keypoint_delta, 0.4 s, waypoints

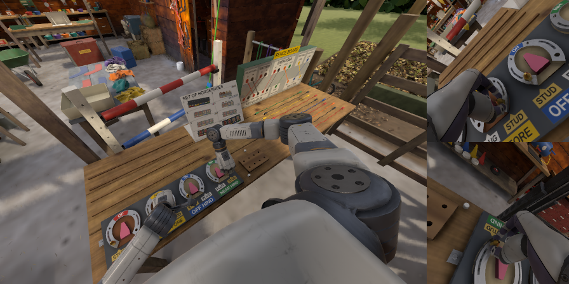R 76 662 389, 0 100 0, 47 0 -88, 3, tips 15 34 124, 16 59 125, 6 44 67, -10 40 60, -21 40 54. L -184 662 211, 0 100 0, 41 0 -91, 2, tips 14 -34 124, 16 -59 125, 7 -44 66, -10 -40 59, -21 -40 53. Base. Camera 1574, 0 75 67, 100 0 0

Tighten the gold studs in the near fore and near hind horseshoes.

R501499501518500496481501503t501514495i502486495m500500496r499502496l500502497 L500500499483500505519500495t503488496i503514495m500499497r499499498l500499498 B500500500
